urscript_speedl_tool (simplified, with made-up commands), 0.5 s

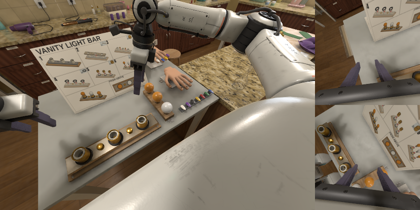R -80 327 368, -19 98 -4, 9 6 99, 76. L -397 342 182, -23 94 25, 92 13 37, 57. Base. Head -32 52. Camera 1331, 0 78 62, 100 0 0

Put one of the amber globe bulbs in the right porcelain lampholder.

right: speedl(in_tool([-0.056, 0.149, 0.033, -0.13, -0.33, 0.22]), a=5)
right: rq_move(103)
left: speedl(in_tool([0.000, 0.000, 0.000, 0.00, 0.00, 0.00]), a=5)
left: rq_move(141)
set_base([0.000, 0.000, 0.000])
set_head([0.00, 0.00])
